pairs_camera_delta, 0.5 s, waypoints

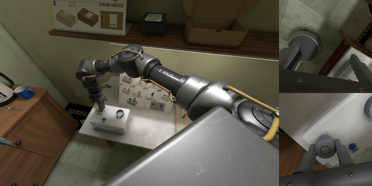R -255 81 718, -3 67 74, 79 47 -39, 40. L -493 233 367, 0 64 77, -10 -76 64, 110. Base. Head -31 50. Camera 752, 0 -64 -77

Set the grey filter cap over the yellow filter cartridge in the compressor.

R: position x=-11 y=+8 z=-4 rotation rx=+2.6 ry=-3.3 rz=-6.8 grip=-10 | L: position x=+0 y=+0 z=+0 | base forward=+0 left=+0 turn_left=+0.0
